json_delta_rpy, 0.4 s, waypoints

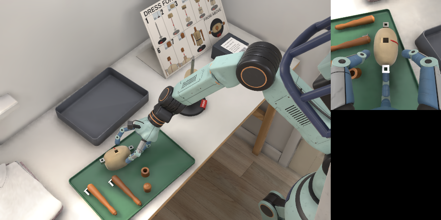R 534 335 46, 20 66 -72, 72 -60 -35, 74, tips 0 -48 147, 42 24 147, -33 19 146. Base. Camera -63 792 1218, 42 -46 -78, -72 -69 1

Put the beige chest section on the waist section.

{"arm": {"position": {"x": 3.3, "y": 11.4, "z": -3.3}, "rotation": {"roll": 0.0, "pitch": -0.1, "yaw": -0.2}, "thumb": {"thumb_x": 0.0, "thumb_y": 0.2, "thumb_z": 0.2}, "index": {"index_x": 0.2, "index_y": -0.1, "index_z": 0.0}, "middle": {"middle_x": 0.3, "middle_y": -0.1, "middle_z": -0.1}}}
